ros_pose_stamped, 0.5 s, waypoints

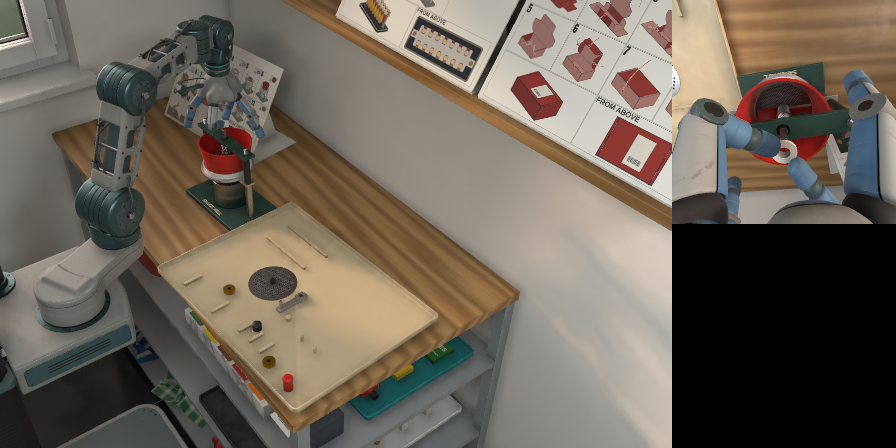R 577 215 242, 0 0 -100, 77 64 0, 17, tips 0 -18 127, 98 0 155, 0 18 127, -98 0 155. Base. Camera -183 -1283 1263, 47 62 -63, 80 -60 1
pose: {position: {x: 0.5772, y: 0.2146, z: 0.2416}, orientation: {x: -0.426, y: -0.905, z: 0.000, w: 0.002}}
gripper: {position: 0.0173}
thumb: {thumb_x: 0.0000, thumb_y: -0.0180, thumb_z: 0.1275}
index: {index_x: 0.0975, index_y: 0.0000, index_z: 0.1555}
middle: {middle_x: 0.0000, middle_y: 0.0184, middle_z: 0.1274}
ring: {ring_x: -0.0977, ring_y: 0.0000, ring_z: 0.1555}
base: {forward: 0.0000, left: 0.0000, turn_left: 0.000}

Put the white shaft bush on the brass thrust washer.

pose: {position: {x: 0.5768, y: 0.2140, z: 0.2280}, orientation: {x: -0.426, y: -0.905, z: 0.004, w: 0.007}}
gripper: {position: 0.0028}
thumb: {thumb_x: 0.0000, thumb_y: -0.0142, thumb_z: 0.1252}
index: {index_x: 0.0976, index_y: 0.0000, index_z: 0.1554}
middle: {middle_x: 0.0000, middle_y: 0.0133, middle_z: 0.1232}
ring: {ring_x: -0.0974, ring_y: 0.0000, ring_z: 0.1557}
